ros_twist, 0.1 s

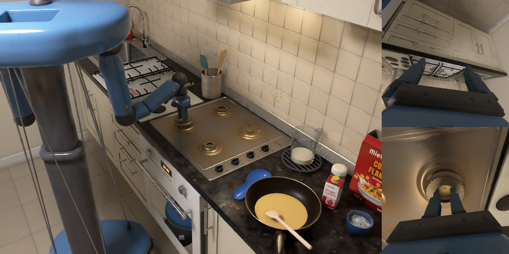R 275 -507 50, 4 -6 -100, 83 56 0, 25. L 463 224 198, 45 -42 -79, 73 68 5, 94. Base. Camera -1376 -499 1066, 84 -2 -55, -4 -100 -2

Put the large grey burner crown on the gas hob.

right_twist: {linear: {x: -0.003, y: 0.001, z: -0.014}, angular: {x: 0.00, y: 0.00, z: 0.00}}
right_gripper: {position: 0.032}
left_twist: {linear: {x: 0.000, y: 0.000, z: 0.000}, angular: {x: 0.00, y: 0.00, z: 0.00}}
left_gripper: {position: 0.094}
cmd_vel: {linear: {x: 0.000, y: 0.000}, angular: {z: 0.00}}
